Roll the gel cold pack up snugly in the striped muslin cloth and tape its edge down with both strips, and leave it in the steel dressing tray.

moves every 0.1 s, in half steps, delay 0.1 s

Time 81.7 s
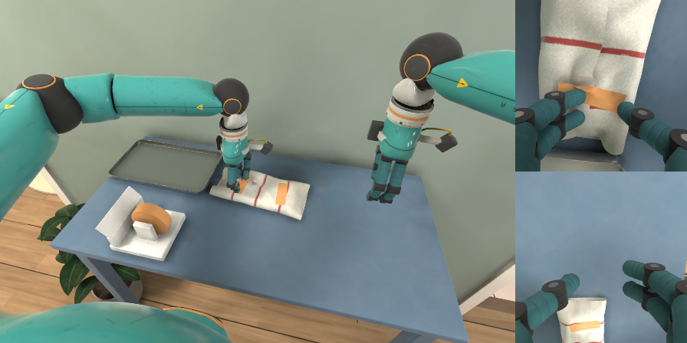C544 R556592340500600497475497403041t500470645i512529646m488529647e597534279 L486619371501600503479503402030t500524645i512477647m488477647e414553349

L502462500i500500499
L500480500i500501500
L500494500
hold
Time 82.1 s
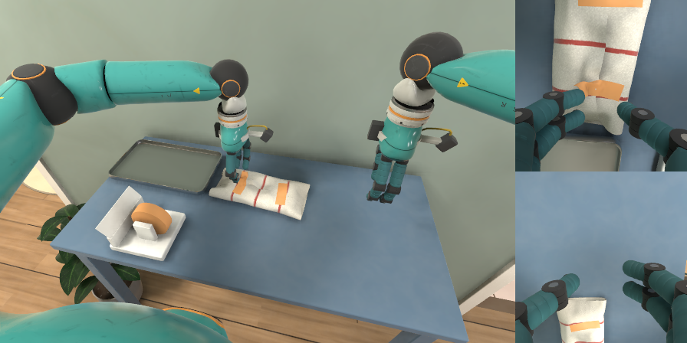C544 R556592340500600497475497403041t500470645i512529646m488529647e597534279 L486611371501600503479503402030t500524645i512477646m488477647e414550348

hold
L495498487495500503500
L489498474491500504500
L489510472491500504500
L490524478491500504500
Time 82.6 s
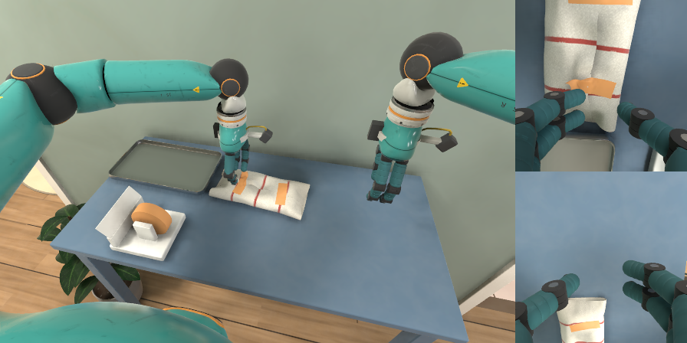C544 R556592340500600497475497403041t500470645i512529646m488529647e597534279 L485610368500600499479499402030t500524645i512477647m488477647e413549348

L496528493493500504500
L502528508
L507520519
L508512525502500500500
